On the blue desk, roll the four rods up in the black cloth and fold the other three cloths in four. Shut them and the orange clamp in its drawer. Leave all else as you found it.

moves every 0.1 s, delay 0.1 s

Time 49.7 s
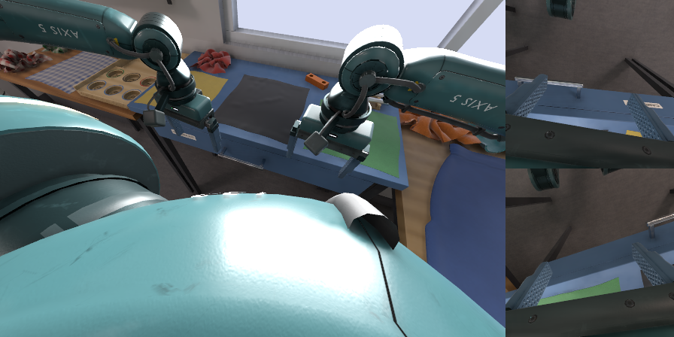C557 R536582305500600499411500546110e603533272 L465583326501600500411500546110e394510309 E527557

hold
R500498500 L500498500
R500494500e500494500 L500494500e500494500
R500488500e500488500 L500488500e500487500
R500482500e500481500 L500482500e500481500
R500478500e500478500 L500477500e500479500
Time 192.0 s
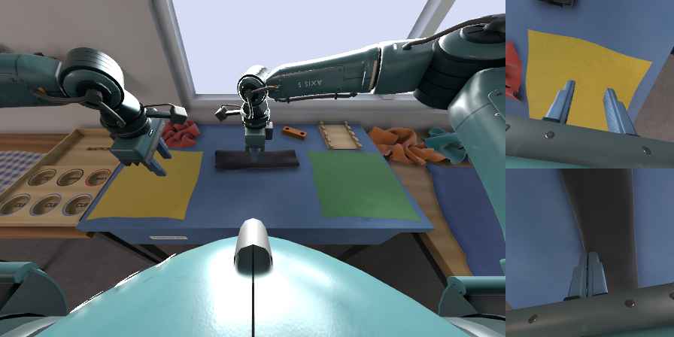C548 R502593340500600501500499600001e569519311 L446578322500599517500517401040e381515276 E500549

R541486499e536489488
R541486499500500500518e536491486
R541487499e535493485
R542487499500500500516
R542487499
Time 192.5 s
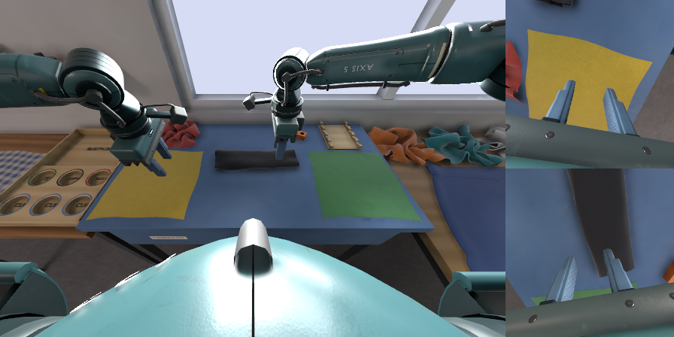C548 R521585340500600501500499600037e587514305 L446578322500599517500517401040e381515276 E500549

R538488499
R524492500
hold
hold
hold
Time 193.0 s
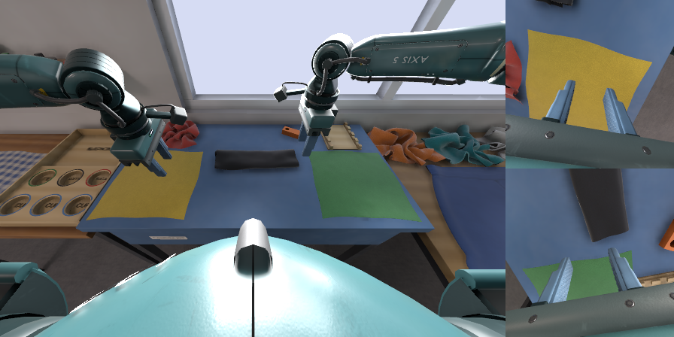C548 R536581339499600501500499600050e599514298 L446578322500599517500517401040e381515276 E500549

B500500499
B499496490
B498490473
B496484455
B495479442
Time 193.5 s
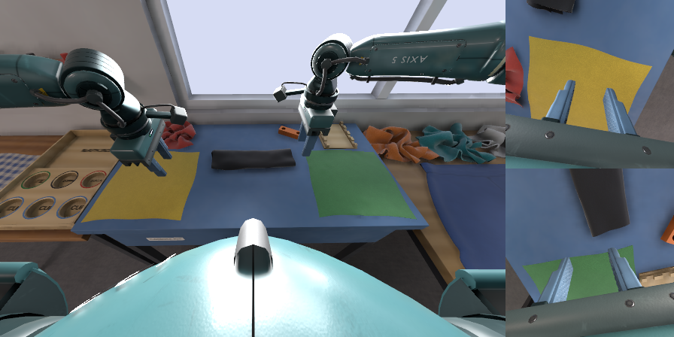C548 R536581339500600501500499600050e599514298 L446578322500599517500517401040e382515276 E500549

B494477437
B495479441
B496483451
B497489467
hold
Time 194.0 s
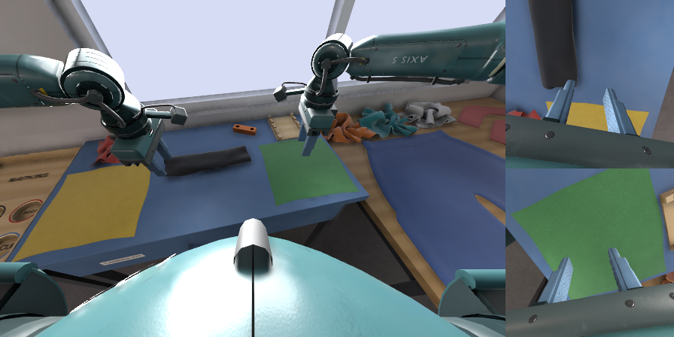C548 R536581340499600501500499600050e598514298 L446578322500599517500517401040e381515276 E500549

hold
hold
hold
hold
hold
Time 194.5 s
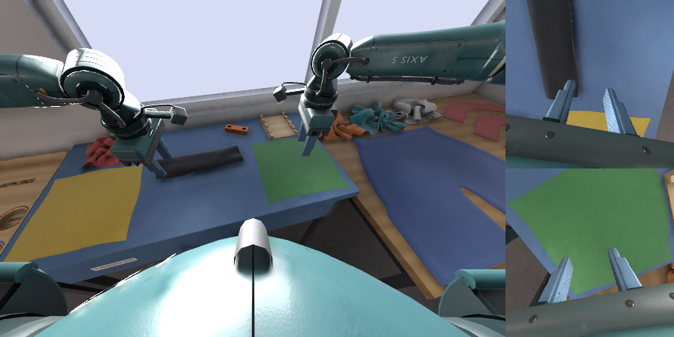C548 R536581339500600501500499600050e599514298 L446578322500599517500517401040e381515276 E500549

R501500502 L502501502
R507503512500498501500 L515503512498498499500
R513506522500495501500 L528505524496495498503
R516508528499494502500 L536507531496494498500
R516507529499494502500 L537508531496494498503
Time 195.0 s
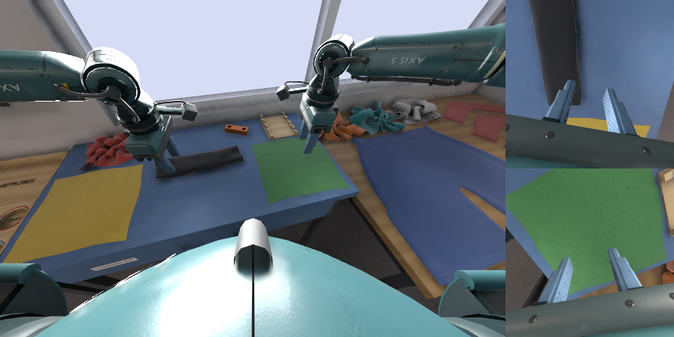C548 R538582344499600501497499600050e599515299 L452579327501599514503514401042e386514283 E500549

R516506529500494502500 L537508530496494498500
R517507529500494501500 L537507531496494498500e540501531
R516508529500494501500 L537507531496494497500e540502527
R516507529500494502500 L537507531496494497504
R516507529500494502500 L537507531496495497500
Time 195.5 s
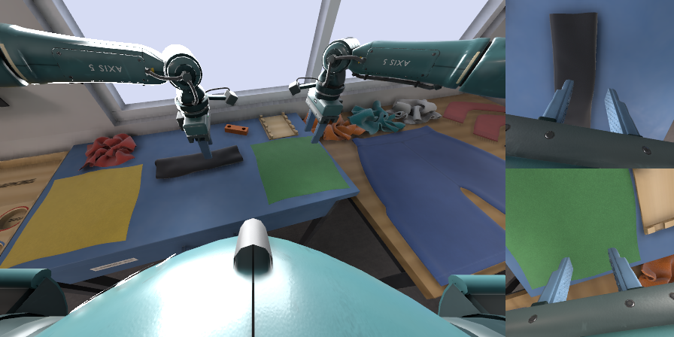C548 R547586359496600499486500599050e597521302 L471583343504600506515506401045e407514300 E500549

R516507528500495502500 L537508531497495498500
R512508520500496501500 L534510525
R508509512 L531511519500499499500
R506510509 L530511516
R506510509 L530512515
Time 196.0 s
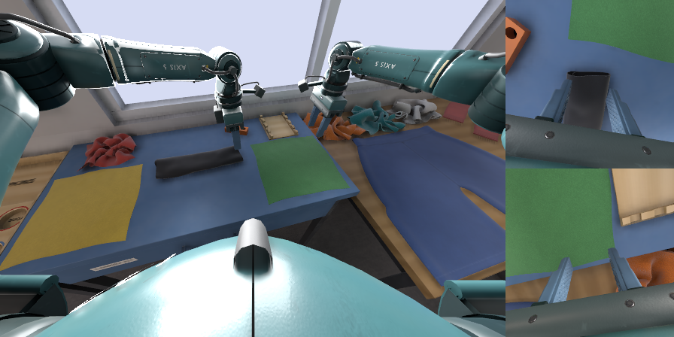C548 R553590371493600498478501597050e592526305 L489588356506600501522500402049e428520310 E500549

R506510509 L531512515
R505509508 L529511514
R503506505 L519507509
hold
R500500500
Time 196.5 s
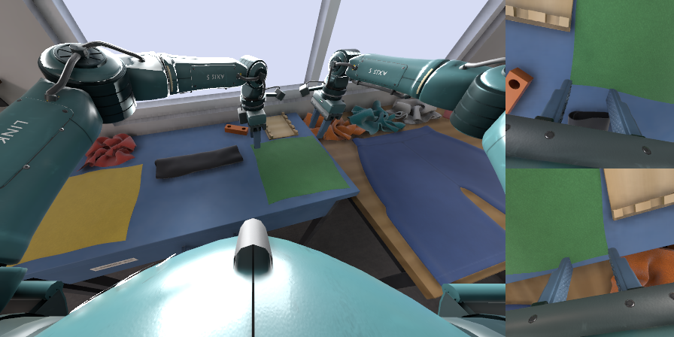C548 R556594375493600498478501598050e589530307 L503593363507600501522500402049e444527313 E500549

hold
L500500501
hold
hold
R500506500 L500506500
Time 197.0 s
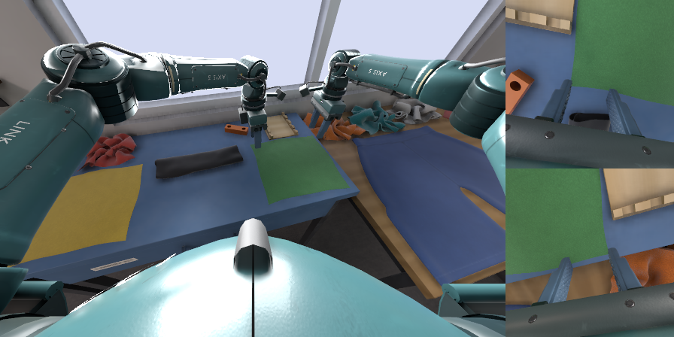C548 R556594375493600498478500598050e589530307 L503593364507600502522500402049e445527313 E500549

R500513500 L500513501
R501517500 L500517501
R501516500 L500516501
R501513500 L500513500
R500511500 L500510500
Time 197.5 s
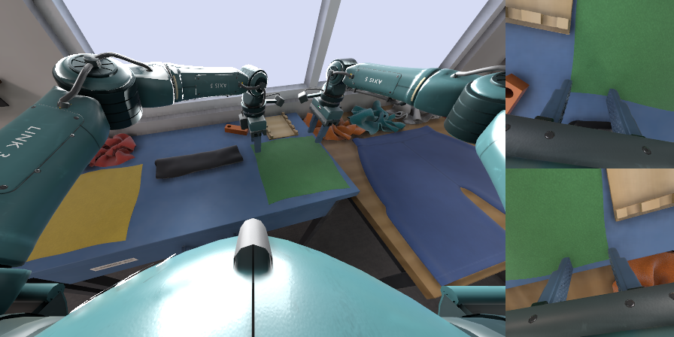C548 R556600375493600498478500598050e589533307 L503599364507600502522500402049e445530313 E500549

L500506500
hold
R500500500 L500500500
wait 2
R500501500 L500501500
R500502500 L500502500
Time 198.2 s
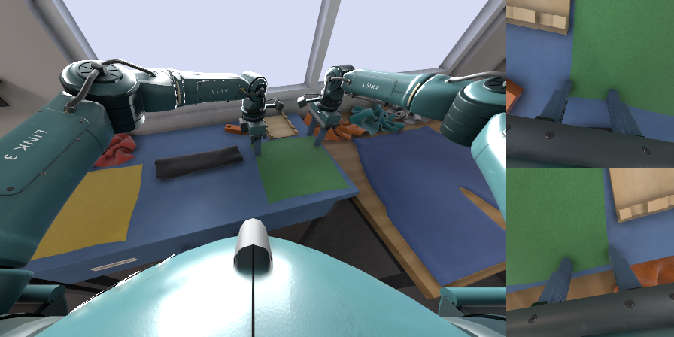C548 R556603375493600498478500598050e589534308 L503602364507600502522500402049e445532313 E500549

R500504500 L500503500
R500504500
R500506499500500500490 L501504500500500500490
R500506498 L501504498
R501506496500500500490 L501504496500500500490
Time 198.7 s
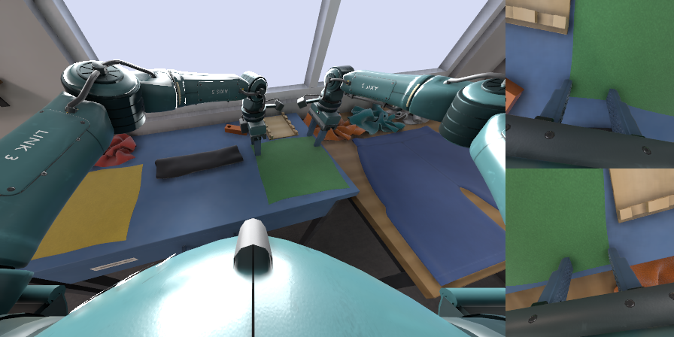C548 R557604375493600498478500598050e589535308 L504602364507600502522500402046e446532314 E500549

R501505495 L501504496500500500490
R502505494 L501505496500500500490
R502505495 L501504496500500500490
R502505496500500500490 L501504496500500500490
R502505495500500500490 L501505496500500500491
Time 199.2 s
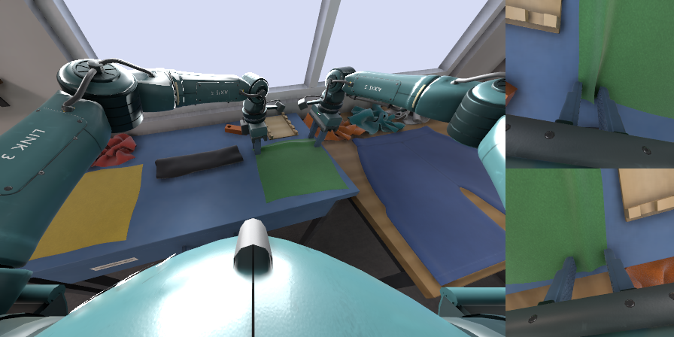C548 R557604373493600498478500598039e591534307 L504602362507600502522500402019e445531314 E500549

R502505496500500500490 L501504496500500500492
R502505495500500500490 L501504496500500500495
R502505497500500500490
R501505498499500500490 L500504498
R501505500500500500494
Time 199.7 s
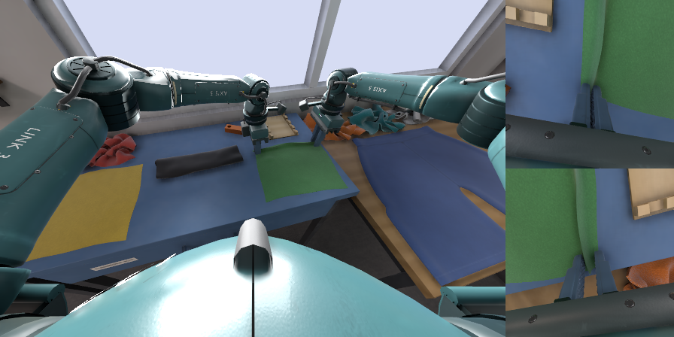C548 R557604371494600499478500598012e594533306 L505602360507600502522501402002e444531314 E500549

hold
R501505500500500500495
R501503499 L500502499500500501500
R501498498501500501500 L500498499501500501500
R501495498 L501495498502500501500
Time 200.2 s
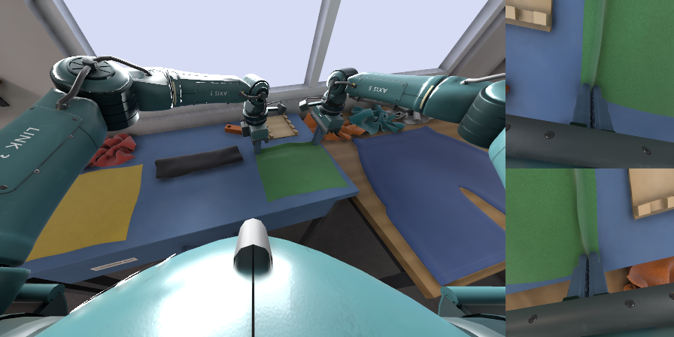C548 R558603371494600499478500598002e594533305 L505602360507600502522501402002e444530314 E500549

R501492498502500501500 L501493498502500501500
R500491496503500501500 L500491496503500501500
R502489493505501502500 L501489493504500501500
R502487490506500502500 L501487490506500501500
R503486489506500502500 L502487489506500502500
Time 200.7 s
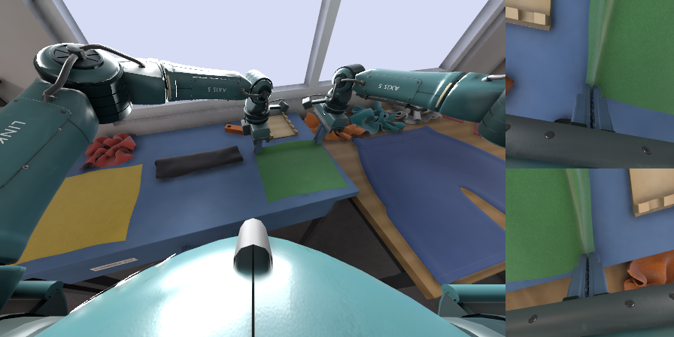C548 R558600368491600504478495598002e599531302 L505598358505600507522506403002e442526313 E500549

R502486490506500502500 L502487490506500502500
R503487490506500502500 L502487489506500502500
R503488488506500501500 L502489488506500502500
R503490485506500501500 L502491485506500501500
R504492483506500502500 L503492483506500501500
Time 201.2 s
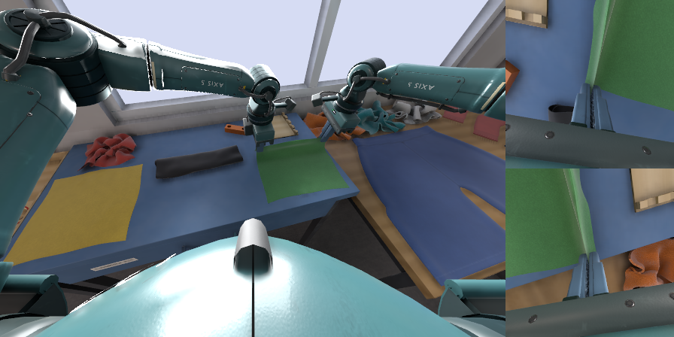C548 R559593363488598515479483596002e609527294 L506591352502598518521517404002e440518311 E500549

R504494482506500502500 L503493483506500502500
R504493482506500502500 L504493483506500502500
R504493483506500501500 L503493483506500502500
R504495483506500501500 L503495482506500502500
R504500482506500501500 L503499482506500502500
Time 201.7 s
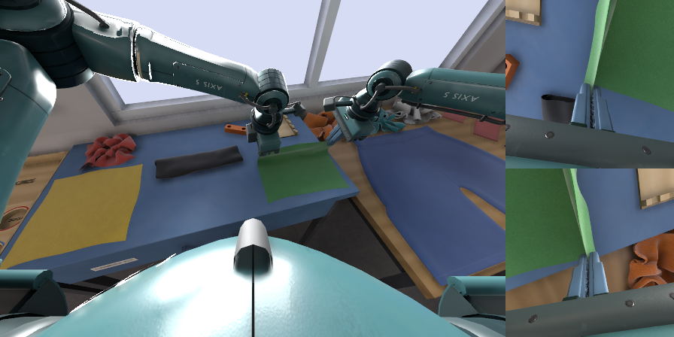C548 R561589354485596526479472594002e619527284 L508587343499596529521529406002e440511309 E500549

R504503483505500502500 L504503482505500502500
R504504483505500502500e513503480 L504504483505500501500e510490496
R504504483505500502500 L503503483505500501500
R504503482506500501500 L503503482505500502500
R504505483505500501500 L503505483505500502500
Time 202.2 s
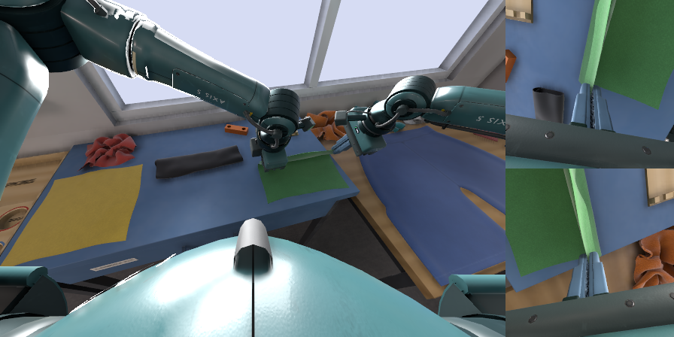C548 R563589345482592535480462590002e626529273 L510588334497592539520539410002e445506307 E500549

R504507486504500501500 L503507486505500501500
R503509488504500501500 L502508488504500501500
R502510489504500501500 L502509489503500501500
R502510488504500501500 L502509488504500501500
R503509488504500501500 L502509488504500501500
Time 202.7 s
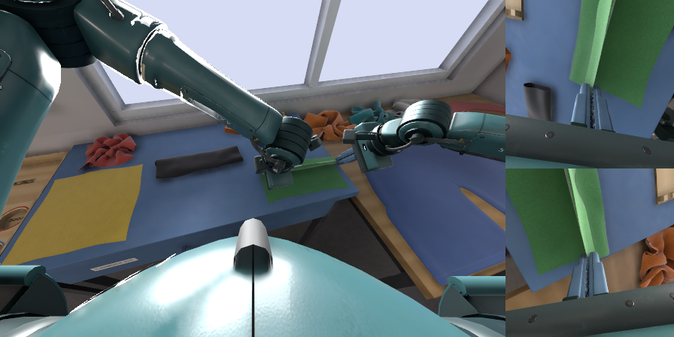C548 R565593337481588543481454587002e631533264 L512592326494589546519546413002e451505306 E500549

R502507491 L501508490503500501500
R501503496
R500501499
hold
hold
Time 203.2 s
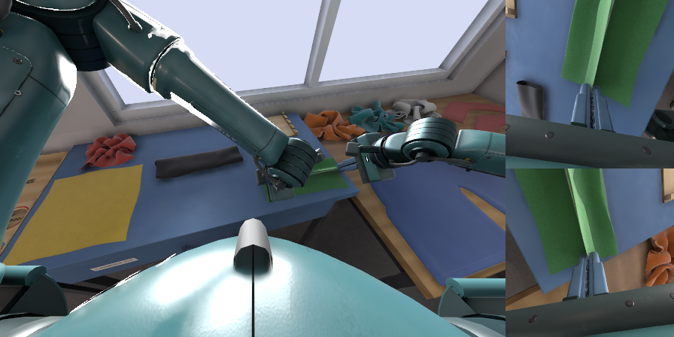C548 R565596334480587546482451585002e632535259 L513595323494587550518550415002e455505306 E500549

hold
R500505498502500500500 L499505498501500501500
R498510496503501500500 L499509495502500501500
R498514494503501500500 L499512493503500501500
R497512495503500500500 L498511494503500500500
R498508497 L499507496
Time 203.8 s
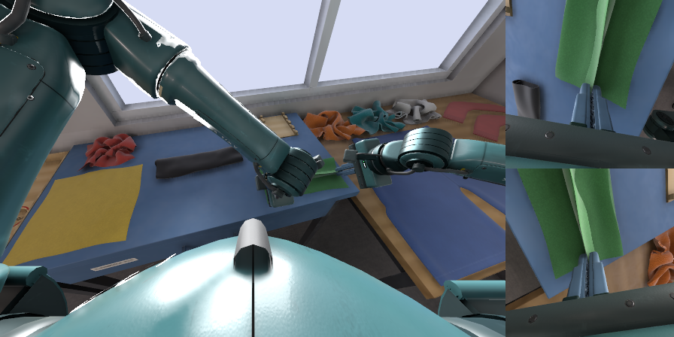C548 R565599332480585548482448584002e633536259 L512598321493585552518552417002e457507306 E500549

hold
L500500500
hold
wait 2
R499498501500500500510 L500499502500500500509
R499497503500500500520 L499498504500500500520
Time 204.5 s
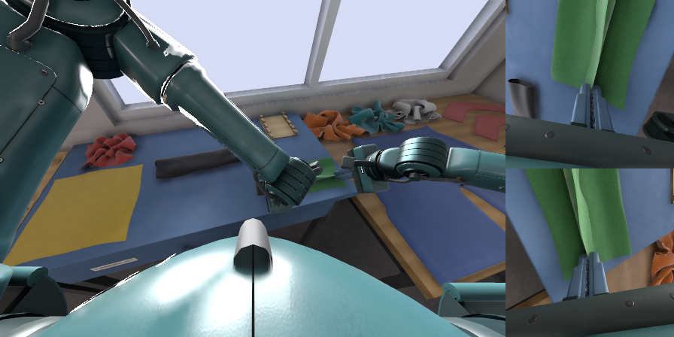C548 R564601331480584550482447583002e633537258 L512600320493585553518553417002e458507306 E500549

R499497505 L499497505
R499498504 L499497504
hold
R500498501
R501495498 L500496498
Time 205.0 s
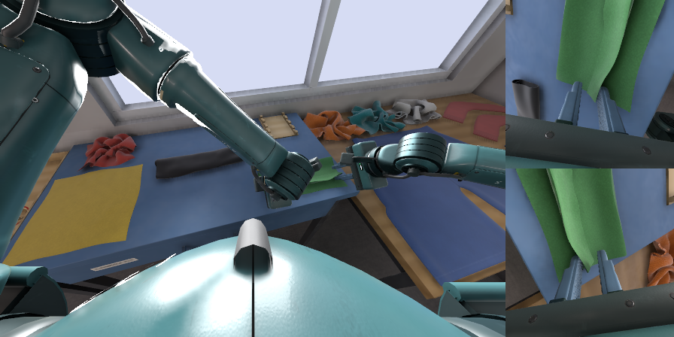C548 R564600333480584550482447583022e632536260 L512598322493585553518553417022e457507306 E500549

R501492496 L501492496
R501490495 L501489495
R501489495 L501489495
R501489495 L501489495
R502489495499500500506 L498489495499500500504
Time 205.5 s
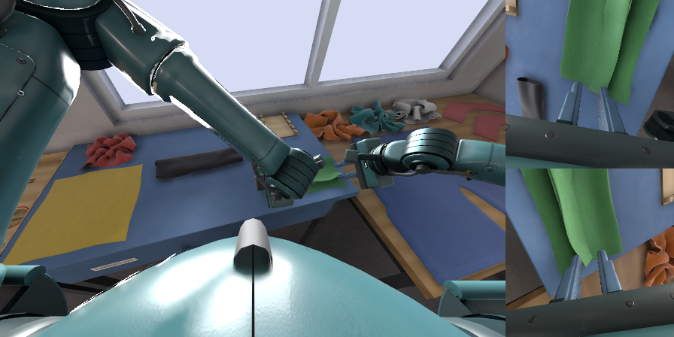C548 R564596331480584550482447583022e633536257 L512594320493585553518553417022e456505305 E500549

R502489500495500499500 L482487497494500499500e472489498
R502488506490500498507 L464485498488500497506e447488497
R501488509487500497500e492485523 L454484499484500496500
R501487509487500497506 L453485498484500496505
R502487509487500496500 L453485497484500496500
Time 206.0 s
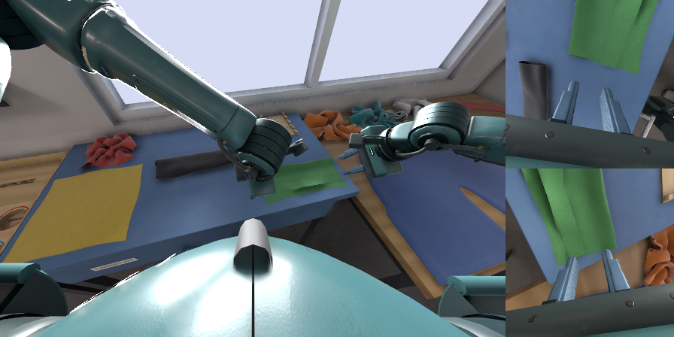C548 R565590332482590539481458589033e632532261 L500587318496591541519541411031e438499303 E500549

R502487509487500496506 L453484497484500496504
R502488509487500497500 L453484498483499496500
R502489508488500497500 L457485498484500496500
R501492505492500498500 L473491499490500498500
L490497500
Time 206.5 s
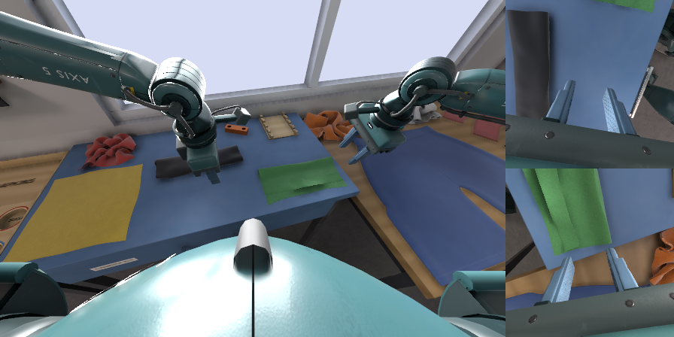C548 R566584337488598518479480596045e626526273 L476579317504599513521512403040e403504293 E500549

hold
hold
R498501502499506500500 L505502504499506501503
R497502504497513499500 L511503506499513501500
R497503505496517499500 L514504508499516502500
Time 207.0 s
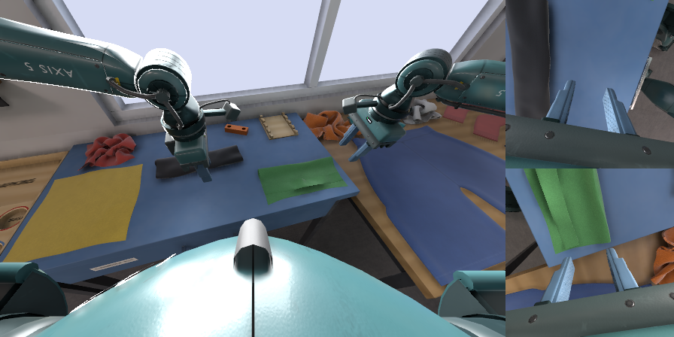C548 R566583337489598515482483597045e625525275 L474578318504599510519509402042e402505293 E500549

R497502505496517499503 L514503508499516502500
R498502504497516499500 L514503507498516502500
R497502505497516499500e492494509 L514504507498517502503e517502511
R497502504496516500500e492493509 L514504508498516501500
R497501505496516500500 L514503507499516501500
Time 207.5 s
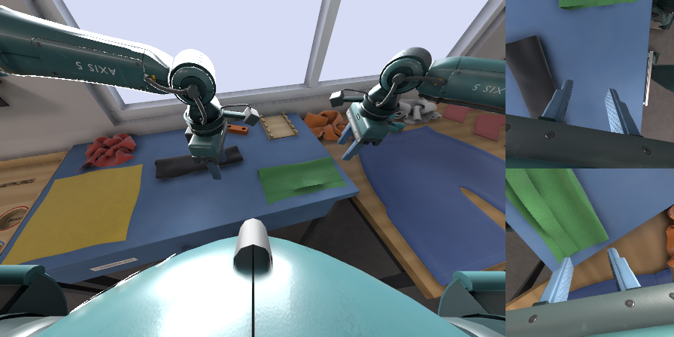C548 R565584340495599511511490599048e620523280 L481580322503600506489506401046e409507299 E500549

R497502505496516499500 L514503507499516501500
R497502505496517499500 L514503508499516502503
R497502504497517499500 L514504508498516502500
R497502504497516499503 L514504507498516502500
R497502504496516499500 L514503507499516501500
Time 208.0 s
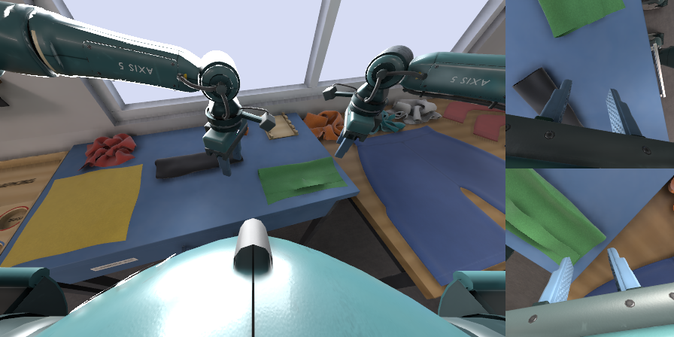C548 R563585342499600505540496592048e616521285 L489582325501600502461503408049e418510304 E500549

R497502505496516499500 L514503508499516501500
R497504504498517500500 L515505508499516501500
R497506503500517500500 L515508508499517501503
R498507503500517500500 L515508508500517500500
R498507503500517500500 L515508508500517500503
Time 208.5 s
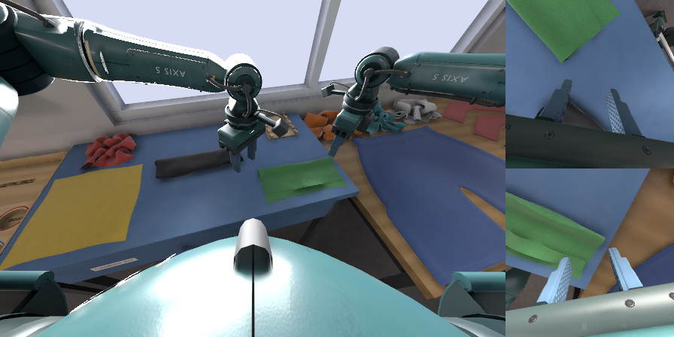C548 R561587344500600500565500576051e612521289 L496584329500600500435500424050e426514308 E500549

R498507503500517500500 L515507508500517500500
R498507503500517500503 L516508507500517500500e516506504
R497507503500517500500e496498503 L516508508500517499500e516506504
R497507503500517501500 L515508508500517499500
R497506503500517501500 L515508508500517500500
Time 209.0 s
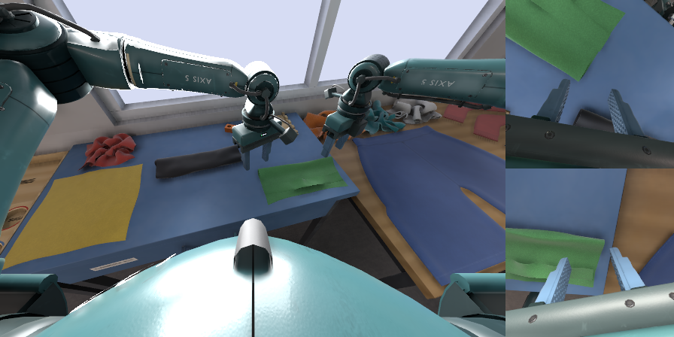C548 R560590346501600500585499552054e611522291 L504588334500600500415500447053e435518311 E500549

R498507503500517500500 L515508508501518500503
R498507503500517500500 L516508508500518500500
R498507503500516500500 L514507508500516500500
R499504502500510500500 L509505505500510500500
hold
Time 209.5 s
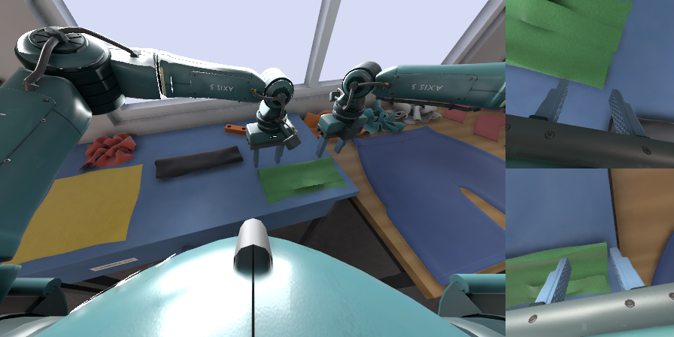C548 R559594347500600500597500524054e609522293 L512593338500600500403500476056e443523312 E500549

L501500500
hold
R500500500
hold
R499501500 L499501500
R499506499 L499506500
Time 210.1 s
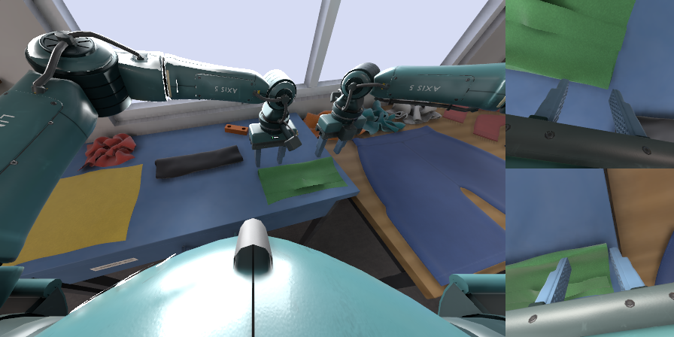C548 R559594347500600500598500521054e609522293 L513593338500600500402500479056e444524312 E500549

R498512498 L499512501
R498516498 L500515501
R498516498 L500515501
R499513499 L500513500
R499510500 L500511500
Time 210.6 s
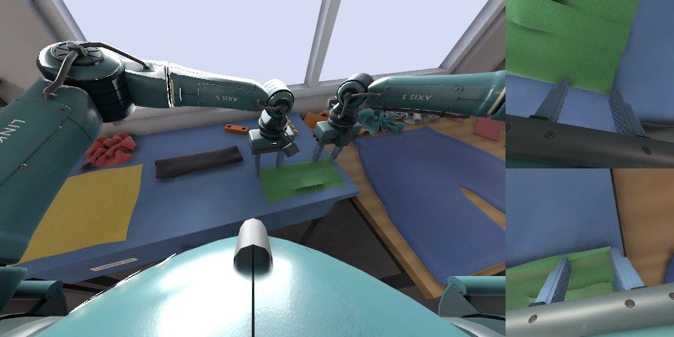C548 R558600347500600500598500521054e608525294 L513599339500600500402500479056e444527313 E500549

R500507500
L500502500
hold
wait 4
R500501500
R500502500 L500502500
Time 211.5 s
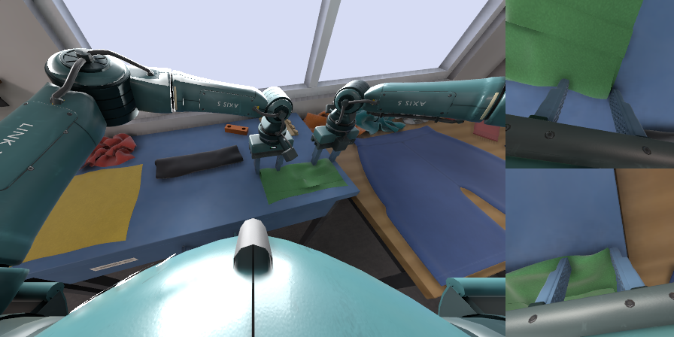C548 R558603347500600500598500521054e608526295 L513602338500600500402500479056e444528313 E500549

R500504500 L500504500
R500505500 L500505500
R500505500500501500490 L500505500500500500490
R499505499 L502505500
R497505499500500500490 L502504501499500501490
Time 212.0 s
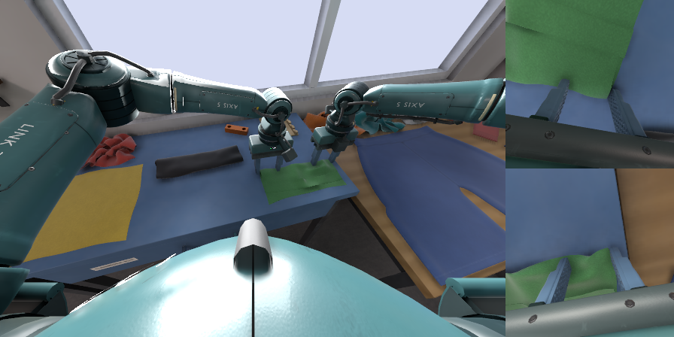C548 R558604347500600500598500521052e608527295 L513602339501600501402501479051e444529313 E500549

R497505499500499500490 L502504501499500501490
R497505499499500500490 L502504501500500501490
R497505498499500500490 L503505501500500501490
R496504498499500500490 L503504501500500501490
R496504499500500500490 L503504501500500501490
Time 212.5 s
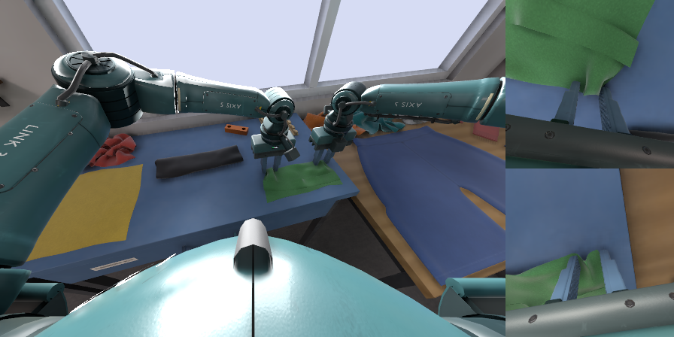C548 R556603346501600500598499521025e607526296 L515602339501600501402501478027e446529313 E500549

R496504499500500500490 L503504501500500501490
R497505499500500500492 L503504501500500501492
R498505499499500500493 L502504500499500501494
R499505499499500500495 L501505500499500500495
hold
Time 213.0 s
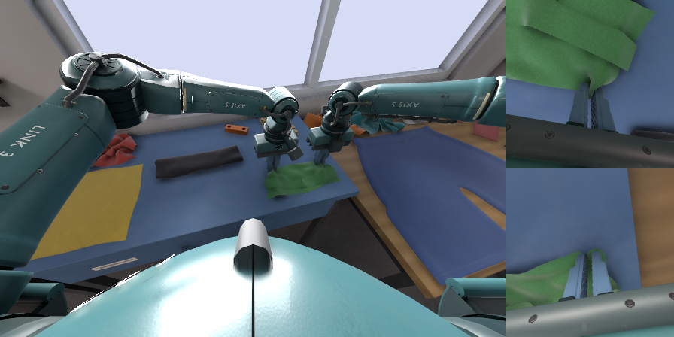C548 R555603346501600500598499520008e607526296 L516602340500600501402500478004e448529314 E500549

L500505500500501501500
hold
hold
hold
hold
R501498499 L500499499
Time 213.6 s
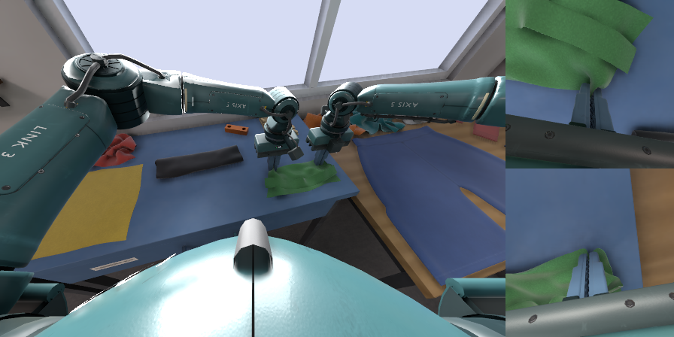C548 R554603346500600500598500521002e607526296 L516602340500600500402501479003e448529313 E500549

R501493498 L500493498
R500489498 L500490497
R499487497501500501500 L500488497501500500500
R500482495505500502500 L501483496505500501500
R501476493509499503500 L502476493509500503500
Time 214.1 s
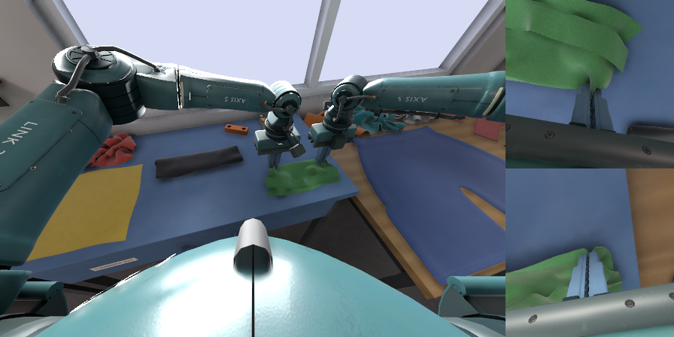C548 R554599344500600501598500521002e608525295 L516598339500600501402500479003e448527313 E500549

R502472492512499503500 L502472491511500503500
R502472492512500503500 L502472491511500503500
R501472492511500503500 L502473492511500503500
R501472492511500503500 L503472491511500504500
R502471493510500503500e513491479 L502471492510500503500
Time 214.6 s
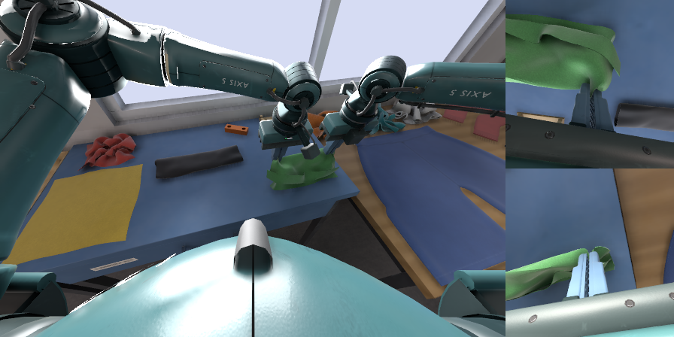C548 R555584340494598521598501521002e617521284 L518583334494598521402499479003e448515310 E500549

R502471495508500502500e511492482 L501470494509500503500
R501471496507500502500e508494485 L501471495508500502500
R501472495507500502500 L502471495507500502500
R501471495508500502500 L502470494507500502500
R501473495507500502500 L501472495507500502500
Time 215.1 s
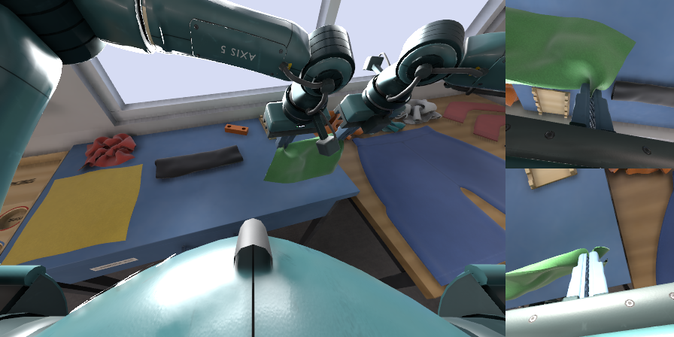C548 R556569338490593536598502522002e622518275 L519568331490593535402498478003e450504305 E500549

R501482497505500501500 L501482496505500502500
L500494499502500501500
hold
hold
hold
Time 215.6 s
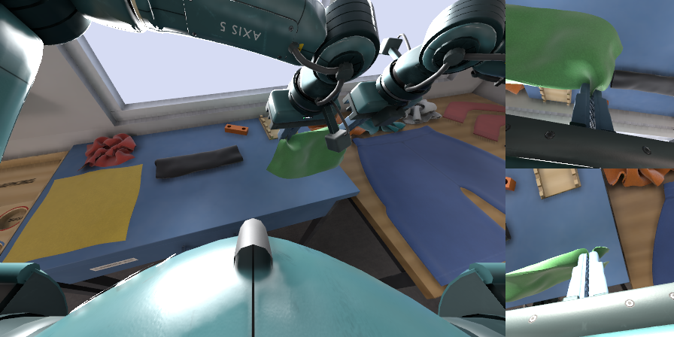C548 R556563337489590541598502522002e624517271 L519562329489591541402497479003e451499303 E500549

hold
hold
hold
hold
hold
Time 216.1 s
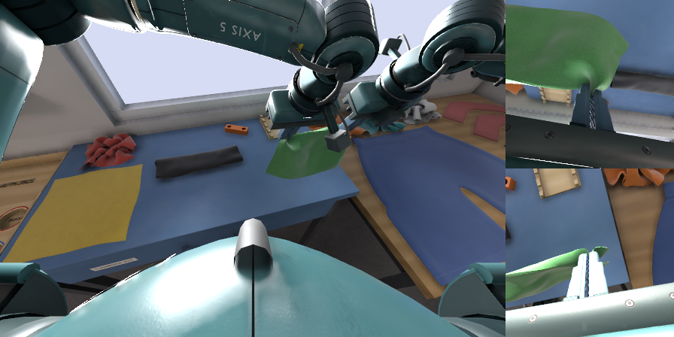C548 R556563337489591541598502522002e624517271 L519562329489591541402497478003e451499303 E500549

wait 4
R501504494499499500500 L502504493499499499500
R503508489498499499500 L504508486e504498499
R504510485497499499500 L506510482498499499500e506499499
R504510485497499499500 L505510483498499499500
R504510486497498499500 L505510483497499498500
R503511488497498498500 L504510484497499498500
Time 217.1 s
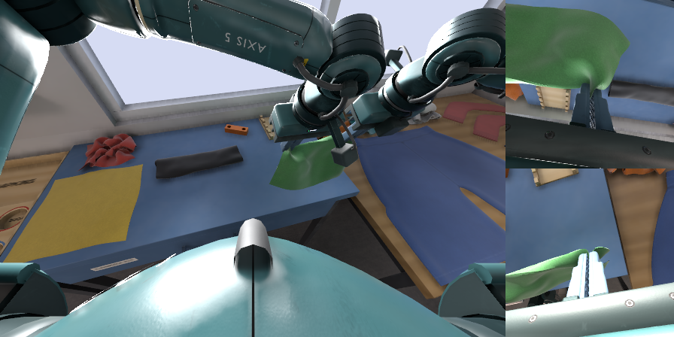C548 R557567331489592538597502523002e626519269 L521566323489592538403499477003e453499303 E500549

R501512495497499498500 L502512493497499498500
R499514503496499498500 L500514503496499499500
R498515508495499499500 L498515509495498499500
R498515510495499499500 L497515509495498498500
R497514513496499499500 L496514512496499498500
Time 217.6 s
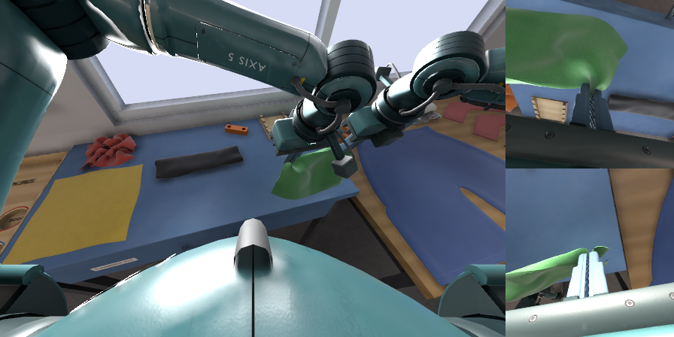C548 R558573330491595531597501526002e626520271 L522572321491594532403499475003e453503305 E500549

R495514516496500499500 L496514515496500499500
R495514517496500499500e486495519 L495514517495500499500
R496514517495500498500e486496519 L495514517495500498500
R496513517496500498500e486499519 L496514517496500498500
R495514518496500499500e486502519 L496514518496501499500
